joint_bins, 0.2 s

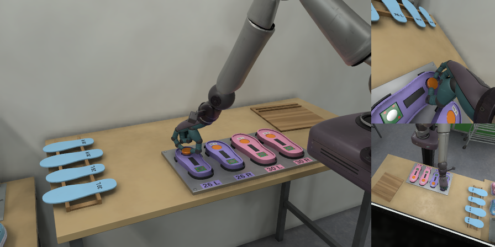R joints -54 50 -12 105 11 -10 7, 451 362 31, 0 0 -100, 86 51 0, 17, tips 17 24 107, 17 68 109, 7 44 64, -10 42 58, -22 41 52. Torso joints 750. Base. Camera -457 739 555, 85 -35 -40, -38 -92 -1

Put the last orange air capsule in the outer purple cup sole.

128 130 128 127 128 127 128 6 128 128 128 128 128 128 128 128 128 128 128 128 128 128 128 128 128 128 128
